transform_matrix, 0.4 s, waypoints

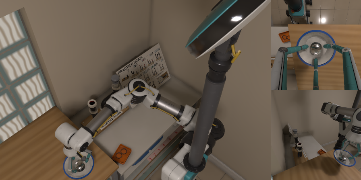R 448 288 269, 0 0 -100, 49 87 0, 65, tips 0 -39 199, 34 20 200, -33 19 200. Base. Camera -142 495 1522, 44 -46 -77, -72 -69 0
matrix: -0.869 0.495 0.002 0.448 0.495 0.869 -0.001 0.288 -0.002 0.000 -1.000 0.269; gripper: 0.065; thumb: 0.000 -0.039 0.199; index: 0.034 0.020 0.200; middle: -0.033 0.019 0.200
base: 0.000 0.000 0.000

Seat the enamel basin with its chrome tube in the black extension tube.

matrix: -0.870 0.493 0.005 0.448 0.493 0.870 -0.004 0.289 -0.006 -0.001 -1.000 0.238; gripper: 0.064; index: 0.034 0.019 0.200
